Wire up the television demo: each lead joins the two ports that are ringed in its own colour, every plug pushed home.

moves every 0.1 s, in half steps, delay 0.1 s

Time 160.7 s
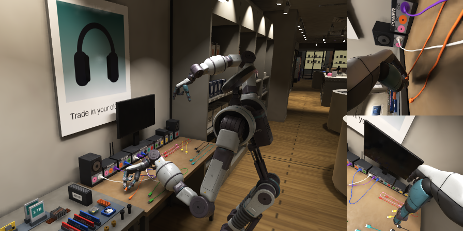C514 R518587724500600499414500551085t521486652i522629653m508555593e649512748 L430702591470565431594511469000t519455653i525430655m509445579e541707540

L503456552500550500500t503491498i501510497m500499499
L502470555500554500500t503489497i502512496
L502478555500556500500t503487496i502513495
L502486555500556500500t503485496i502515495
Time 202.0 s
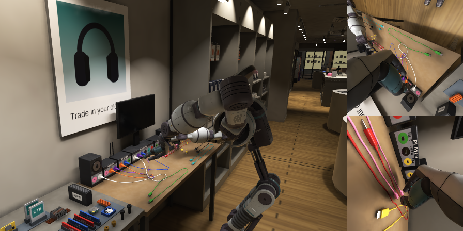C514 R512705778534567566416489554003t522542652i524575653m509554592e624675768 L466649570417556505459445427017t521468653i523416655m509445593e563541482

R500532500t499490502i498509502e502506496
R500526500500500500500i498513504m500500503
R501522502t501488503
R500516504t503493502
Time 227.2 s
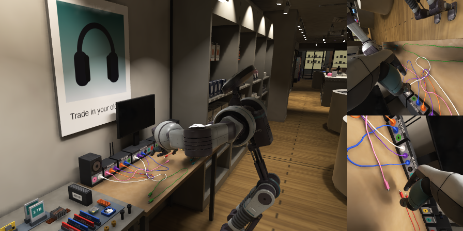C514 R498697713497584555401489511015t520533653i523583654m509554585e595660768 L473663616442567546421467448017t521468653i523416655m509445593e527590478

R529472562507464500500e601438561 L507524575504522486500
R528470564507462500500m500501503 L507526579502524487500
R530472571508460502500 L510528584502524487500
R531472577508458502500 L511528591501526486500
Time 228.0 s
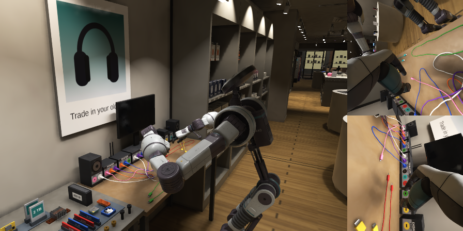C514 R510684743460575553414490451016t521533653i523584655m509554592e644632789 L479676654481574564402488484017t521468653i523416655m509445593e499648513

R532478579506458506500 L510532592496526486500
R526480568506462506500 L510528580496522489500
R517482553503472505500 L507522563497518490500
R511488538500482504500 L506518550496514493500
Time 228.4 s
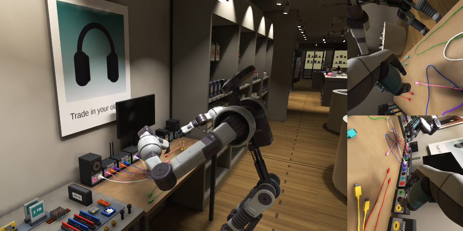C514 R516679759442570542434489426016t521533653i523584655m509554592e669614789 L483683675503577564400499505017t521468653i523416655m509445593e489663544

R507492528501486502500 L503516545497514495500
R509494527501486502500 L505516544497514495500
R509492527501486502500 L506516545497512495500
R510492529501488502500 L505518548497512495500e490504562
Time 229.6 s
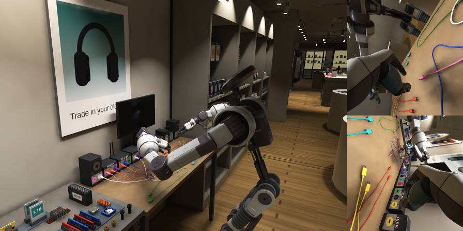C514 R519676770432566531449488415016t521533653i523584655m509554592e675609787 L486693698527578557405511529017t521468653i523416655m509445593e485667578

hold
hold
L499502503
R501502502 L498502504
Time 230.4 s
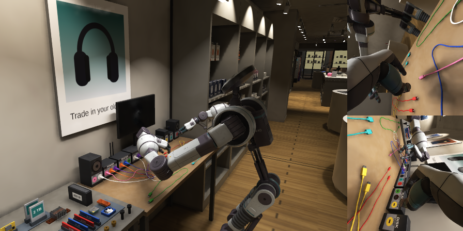C514 R519676769432566531449488415016t521533653i523584655m509554592e675609787 L486693698526578557405511529017t521468653i523416655m509445593e485667578

L501510497503506498500t500498500i500502500
L502522496508514498500i500501500
L505530497511520496500t501489498i501510498m500501498
L505534497512522493500t500499500i500501500m500501500
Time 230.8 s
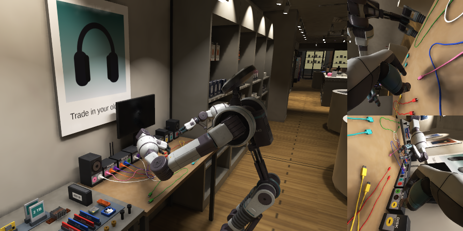C514 R519676769432566531449488415016t521533653i523584655m509554592e675609787 L487697697533574558408511538012t521465653i523419654m509445593e486669580

L505540497511522491500t500496499i500504499
L505542497512522493500t501488497i502512497m500500497
L503542498509516495500t500503501i500498501m500499501e506508515
L502542499503508498500t501494499i501506499m500500499
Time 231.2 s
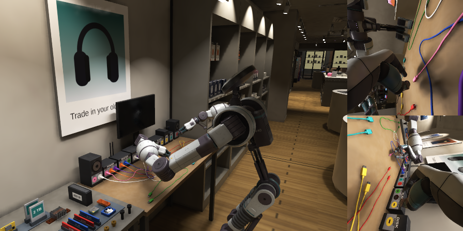C514 R519676769432566531449488415016t521533653i523584655m509554592e675609787 L489705697546567558415513552000t522456651i525428652m509446591e489673584

L502538499500504500500t499508502i498491502m500500502
L502534499i499495501
L500524500t499506502
L500516500
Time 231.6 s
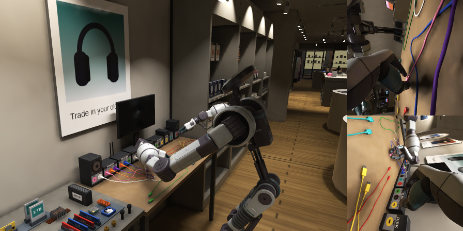C514 R519676769432566531449488415016t521533653i523584655m509554592e675609787 L489712696547567558416513553008t520461652i523420655m509446592e490674585

L500512500t502504501
hold
Lt506505501
Lt507505502
Lt506503502i500501500
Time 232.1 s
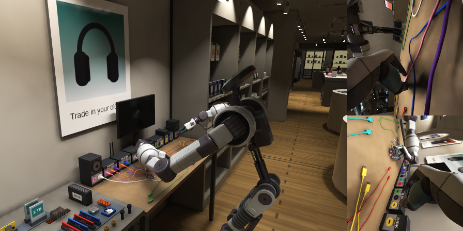C514 R519676769432566531449488415016t521533653i523584655m509554592e675609787 L489712696547567558416512553008t517461652i523420655m509446592e490675585

Lt505499501i501504500
Lt504498501
Lt504497501i500504500
Lt504496501i500506500
Lt505495501i501506500
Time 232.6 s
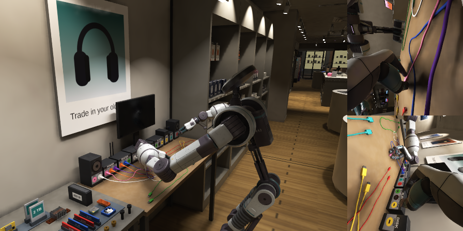C514 R519676769432566531449488415016t521533653i523584655m509554592e675609787 L488712696547567558416512553006t517460653i523421655m509446592e490675585

Lt505494500i501507500
Lt504493500i501509499
Lt504493500i501509499
Lt504494500i502510499
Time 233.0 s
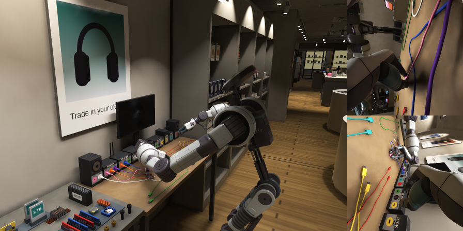C514 R519676769432566531449488415016t521533653i523584655m509554592e675609787 L489712696547567558416513553000t518456653i523425656m509446592e490675585

Lt504495498i502509497
Lt504490496i502515495m500500497
Lt505484494i504520492m500501496
Lt505483494i504522492
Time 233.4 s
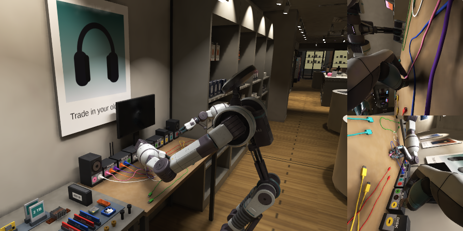C514 R519676769432566531449488415016t521533653i523584655m509554592e675609787 L489712696547567558416513553000t519453653i524426656m509446591e490675585

Lt504484495m500500496
Lm500500496
Lm500500496
Lm500500496
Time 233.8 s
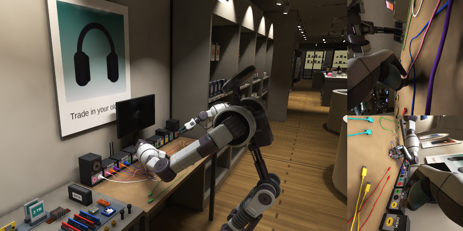C514 R519675769432566531449488415016t521533653i523584655m509554592e675609787 L489712696548566558417513553000t519452653i524426656m509446585e490675585

hold
L499504503m500500496
L495488499499496503500
L489466490502494503500
L475444469504486507500t503486496i502518494m500499498
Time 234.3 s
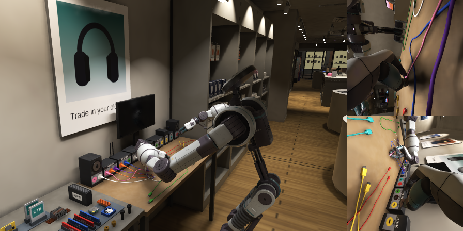C514 R519676770432566531449488415016t521533653i523584655m509554592e675609787 L488710696546567558416513552000t519453653i525428656m509446581e489674583

L459438445505478509500t503488496i502516495e486476413
L445446426505470509500t504486495i503517494m500498498e493476388
L434458416506464510500t504483494i503519493e504478377
L430472411507462512500e514480374
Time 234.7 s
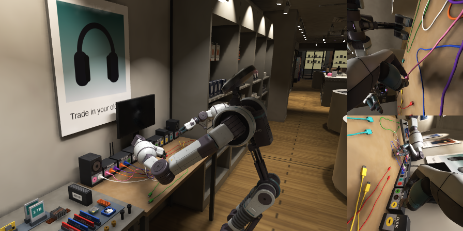C514 R519676769432566531449488415016t521533653i523584655m509554592e675609787 L478699684530568567407505536000t518454653i525428656m509445579e488669561

L429478410505462513500e521476377
L430486409504460511500e525474381
L430488411504460514500t504488497i502513496e528470386
L430494411502462515500t504489497i502512496e531468394
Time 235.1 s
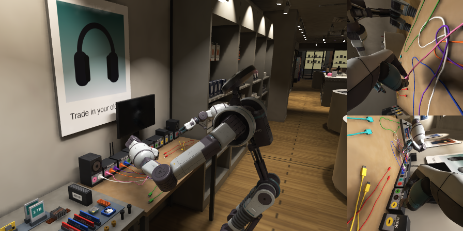C514 R519675769432566531449488415016t521533653i523584655m509554592e675609787 L463694667506567574401496511000t518454653i524429656m509444578e491665542

L428494412501460513500t504492498i502509497e533464402
L428496412501460513500t504490497e534462408
L429500414499460514500e534460415
L429502414496460514500e532456423
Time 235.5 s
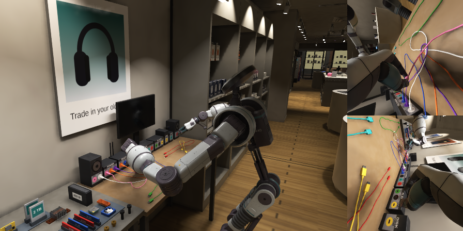C514 R519676769432566531449488415016t521533653i523584655m509554592e675609787 L445693646473566570404484479000t519455653i525428656m509444578e500655516

L427500415496460514500t503489497i501512497e530454432
L426504418496462514500t503488497i502513496e527456440
L423506420494462513500t503486496i502515495e525458451
L422504423494460513500t503484495i502517494e519460461
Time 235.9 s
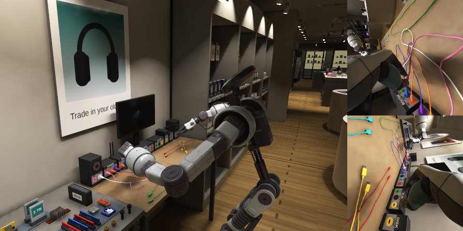C514 R519676769432566531449488415016t521533653i523584655m509554592e675609787 L430693629451564559414475456000t519454653i525428656m509444578e505648506

L419506425491460512500t503482494i502518494e514464469
L418512427490460511500
L414512432490462511500t504482494
L413516439492464510500i503518493
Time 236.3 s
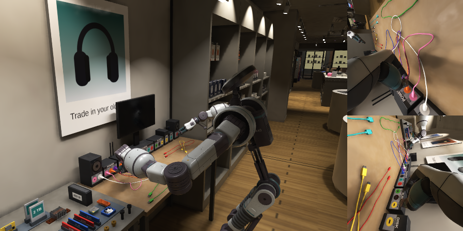C514 R519676769432566531449488415016t521533653i523584655m509554592e675609787 L409694610429562535435463433000t518454653i524428656m509444578e507641499

L414520448492466510500
L422522467492474507500
L434524483493480504500
L451524496495488503500
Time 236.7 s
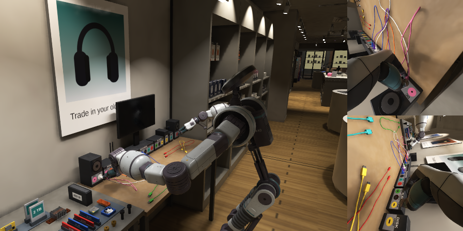C514 R519676769432566531449488415016t521533653i523584655m509554592e675609787 L392698599421559516452456424000t518454653i524429655m509444578e505644504

L466520506498494501500
L483512507
L495504503498498501500t505485495i503516495
Lt504490497i502511497
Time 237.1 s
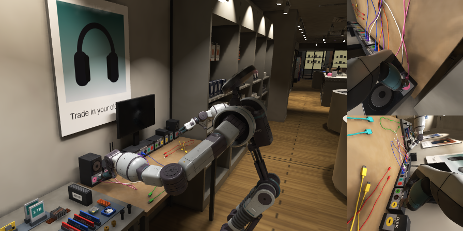C514 R519676770432566531449488415016t521533653i523584655m509554592e675609787 L385701599420558512456455422000t518454653i524429655m509444578e503647507

Lt503492498i501509498
Lt503491498
Li501510497
hold
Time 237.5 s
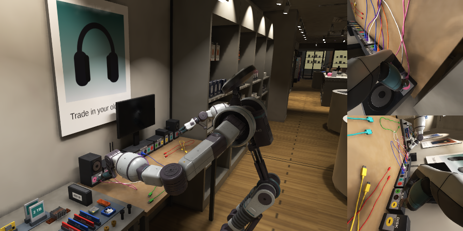C514 R519676769432566531449488415016t521533653i523584655m509554592e675609787 L385701599419558511457454422000t519455653i524428656m509444578e503647507

L498500501t503489497i502511496
L494500501503498501500
L492500502504496502500
L495500503
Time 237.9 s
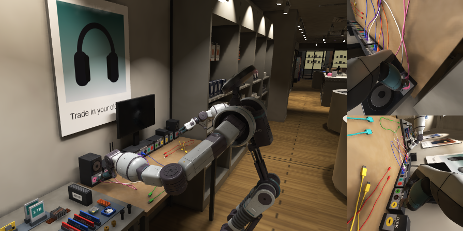C514 R519676769432566531449488415016t521533653i523584655m509554592e675609787 L385701599419558511457455422000t519455653i524428656m509444578e502648508

L498500504
L497500499
L496500498
L497498502
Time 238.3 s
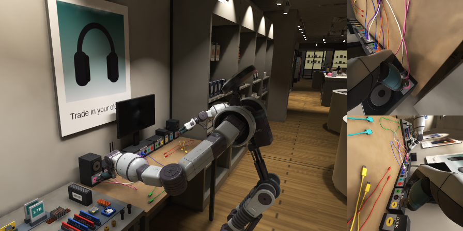C514 R519676769432566531449488415016t521533653i523584655m509554592e675609787 L384702600419557510458455421000t519455653i524428656m509444578e502648508

L499500505
L498500501
L496500498
L497498502
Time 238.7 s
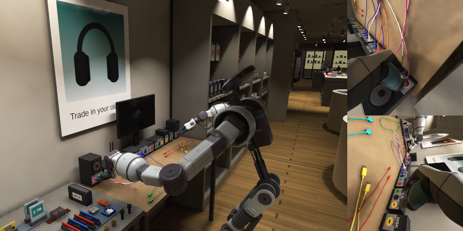C514 R519676769432566531449488415016t521533653i523584655m509554592e675609787 L383701600419557510458455421000t519455653i524428656m509444578e502648509

L499500505
L497500502
L496500498
L497500502t503488496
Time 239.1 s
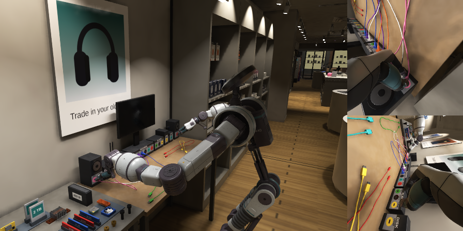C514 R519676769432566531449488415016t521533653i523584655m509554592e675609787 L382701600419557510458455421000t519455653i524428656m509444578e502649509

L499500505
L496500505
L491502501t502486496i502513496
L491502501t502484495i502515495
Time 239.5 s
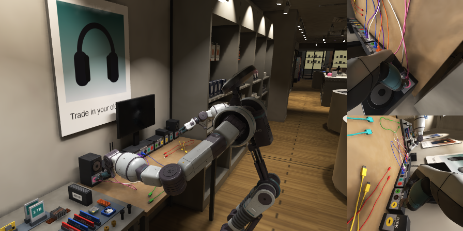C514 R519676769432566531449488415016t521533653i523584655m509554592e675609787 L382701601419557510458455421000t520455653i524428656m509444578e501649510

L492502502t502482494i502517494
Lt503480493i503520493
Lt504479492i504521492
Lt504478492i504522492
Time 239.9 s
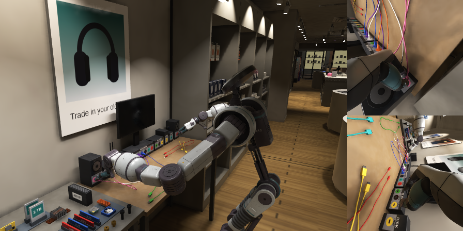C514 R519676769432566531449488415016t521533653i523584655m509554592e675609787 L381701601419557510458455421000t519454653i524428656m509444578e501649511

Lt503479493
hold
L498502501
hold
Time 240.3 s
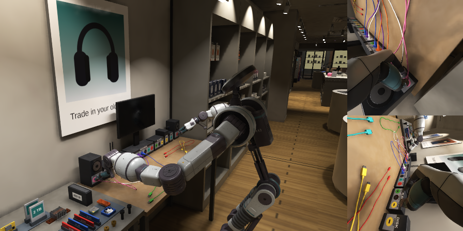C514 R519676769432566531449488415016t521533653i523584655m509554592e675609787 L381701601419557510458455421000t519454653i525428656m509444578e501649510

L498502501
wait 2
L500502504
L501502506
hold
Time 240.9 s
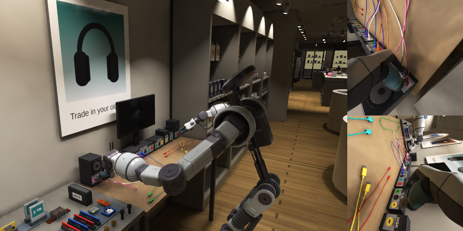C514 R519676769432566531449488415016t521533653i523584655m509554592e675609787 L381701601419557510459455421000t519454653i525429656m509444578e501649510

hold
L500502504500500500500t505475490i504525490
L496504505t506470488i505530487
L493506504t506469487i502530486
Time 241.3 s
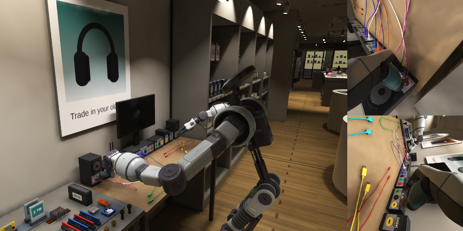C514 R519676769432566531449488415016t521533653i523584655m509554592e675609787 L381701601418557510459455421000t519453653i532430656m509444578e501649511

L491510505499500498500i497530486
L486508508t509471488
L485506511
L482506513
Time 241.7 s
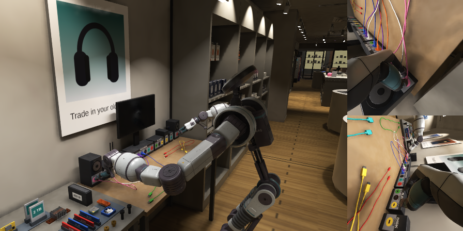C514 R519675769432566531449488415016t521533653i523584655m509554592e675609787 L381702601418557509459454421000t516452652i526429656m509444578e501650512

L482506513t510470488
L479504512t508471488i505532485
L476504514
L497504502500500500500
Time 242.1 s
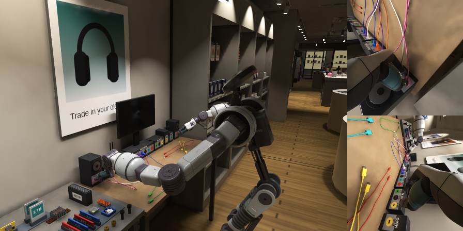C514 R519675769432566531449488415016t521533653i523584655m509554592e675609787 L380702601419557509459454421000t518453652i526429656m509444578e500651513

hold
L494504506
hold
hold
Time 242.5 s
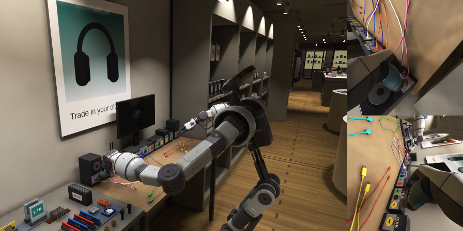C514 R519675769432566531449488415016t521533653i523584655m509554592e675609787 L380702601419557509459454421000t517454653i524430655m509444578e500650512

hold
L499502505
L502502503
L502502503
